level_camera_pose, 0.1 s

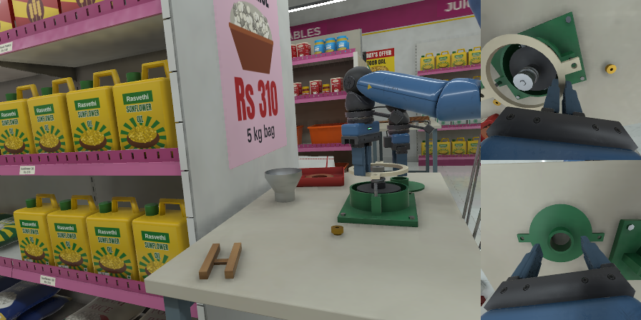R 508 242 1101, 0 100 0, -27 0 -96, 75. L 298 180 853, 0 100 0, -81 0 -58, 12. Base. Camera 1140, -1 14 99, 100 9 0
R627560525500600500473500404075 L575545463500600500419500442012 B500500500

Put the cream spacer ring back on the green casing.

R627560525500600500472500404075 L575546463500600500419500442000
